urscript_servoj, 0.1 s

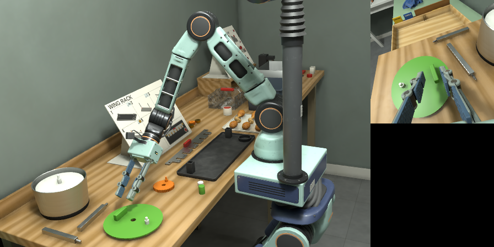R joints -14 31 7 125 88 42 32, 400 345 82, 3 76 -65, 100 -4 0, 38. Torso joints 342. Base. Camera -429 1170 714, 53 -77 -34, -84 -54 -9
servoj([-0.2406, 0.5376, 0.1238, 2.1899, 1.5410, 0.7283, 0.5665])
rq_move(185)
set_torso([0.342])
set_base([0.000, 0.000, 0.0000])

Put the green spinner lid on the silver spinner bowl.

servoj([-0.2540, 0.5660, 0.1332, 2.1735, 1.5684, 0.7111, 0.5498])
